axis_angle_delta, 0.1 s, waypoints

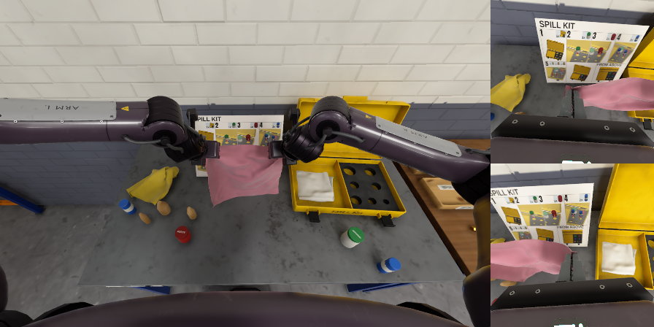R 552 -114 327, 60 8 -80, 11 -99 -2, 2. L 550 123 327, 60 -6 -80, -7 -100 2, 2. Base. Head 0 52. Camera 133 0 797, 62 0 -79, 0 -100 0

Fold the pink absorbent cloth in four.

right position: 2.0 -0.1 3.7; rotation: 0.06 -1.00 -0.05 7.4; gripper: 0.0
left position: 2.1 -0.1 3.7; rotation: 0.00 -0.97 -0.24 7.5; gripper: 0.0
base: 0.0 0.0 0.0
head: 0.3 -0.1
